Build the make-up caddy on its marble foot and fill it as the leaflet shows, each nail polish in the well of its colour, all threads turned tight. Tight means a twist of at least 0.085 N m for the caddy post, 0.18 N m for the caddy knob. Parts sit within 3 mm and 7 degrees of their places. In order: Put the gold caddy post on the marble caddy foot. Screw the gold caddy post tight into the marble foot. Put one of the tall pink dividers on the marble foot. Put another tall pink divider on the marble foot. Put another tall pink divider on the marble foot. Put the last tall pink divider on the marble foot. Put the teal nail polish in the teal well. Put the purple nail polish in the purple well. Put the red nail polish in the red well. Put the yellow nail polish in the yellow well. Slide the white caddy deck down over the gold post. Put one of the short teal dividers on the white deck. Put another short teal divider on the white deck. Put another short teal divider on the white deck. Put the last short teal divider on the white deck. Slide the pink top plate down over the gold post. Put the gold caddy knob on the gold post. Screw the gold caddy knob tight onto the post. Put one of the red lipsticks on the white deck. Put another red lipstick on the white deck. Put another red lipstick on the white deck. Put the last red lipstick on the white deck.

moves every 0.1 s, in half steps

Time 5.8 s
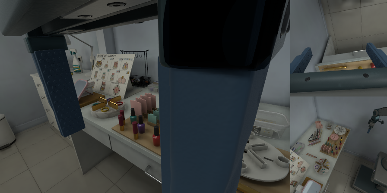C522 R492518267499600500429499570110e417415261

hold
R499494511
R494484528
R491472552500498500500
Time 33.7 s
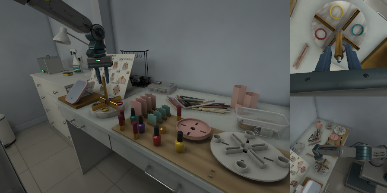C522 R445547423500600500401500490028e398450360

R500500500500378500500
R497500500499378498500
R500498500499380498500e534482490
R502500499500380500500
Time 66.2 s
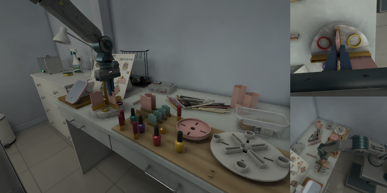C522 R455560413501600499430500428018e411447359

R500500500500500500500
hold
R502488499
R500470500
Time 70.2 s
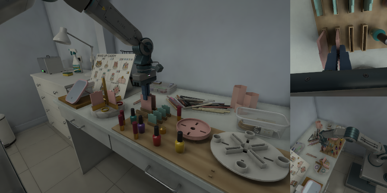C522 R498564403500600499434499425004e440456359

R495442504500496500500e483472488
R482434512500482500500e476466486
R462430526500462500500e472462482
R442436537500442500500e470466483
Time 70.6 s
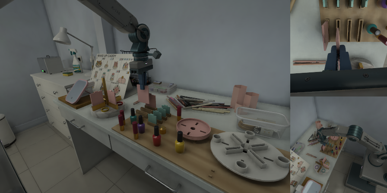C522 R494550406500600500446500416004e435449356

R429452548500430500500e470476489
R421470555500422500500e472486497
R418482557500416500500
R415492557500414500500
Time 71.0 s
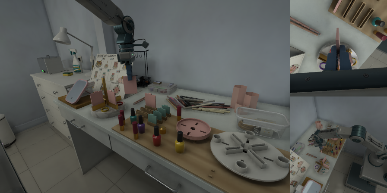C522 R478543417500600500499500400004e429445355

R415498557500416500500
R416508556500418500500
R421520555500420500500
R436532545500436500500e485528526
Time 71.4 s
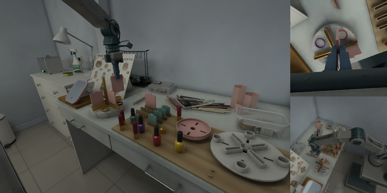C522 R462544427500600500551500414004e426448357

R459540529500460500500
R480534514500480500500
hold
R500502500
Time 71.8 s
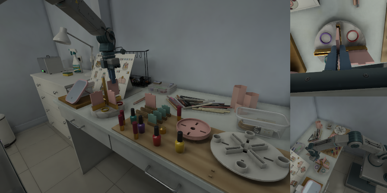C522 R454551433501600499572499431004e425452361

hold
hold
R502514499502500499500
R503526497
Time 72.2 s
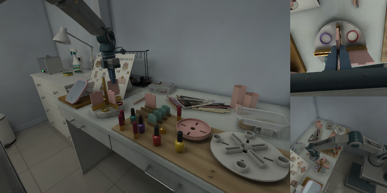C522 R455552433501600500572499430004e425452361

R502532499
R500530500
R502530499
R502526499
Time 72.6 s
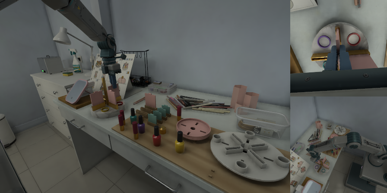C522 R455558433501600500572499430004e426455363

R500516500
hold
hold
R499504498500500500516
